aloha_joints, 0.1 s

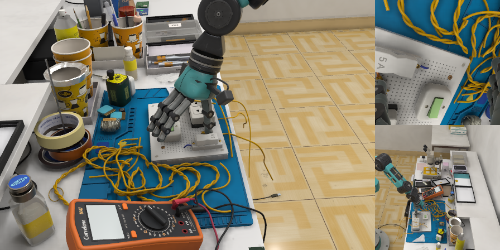R joints -19 60 81 -20 25 -46, 570 293 61, 9 36 -93, 23 90 37, 106, tips 0 -64 122, 19 62 123, 0 62 123, -19 62 123. Camera 152 728 500, 56 -59 -58, -74 -67 -3
[-0.336, 1.040, 1.421, -0.346, 0.438, -0.798, 1.00, 0.000, -0.064, 0.122, 0.019, 0.062, 0.123, 0.000, 0.062, 0.123, -0.019, 0.062, 0.123]

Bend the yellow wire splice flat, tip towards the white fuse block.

[-0.334, 1.039, 1.423, -0.350, 0.437, -0.797, 1.00, 0.000, -0.065, 0.122, 0.019, 0.062, 0.123, 0.000, 0.062, 0.123, -0.019, 0.062, 0.123]
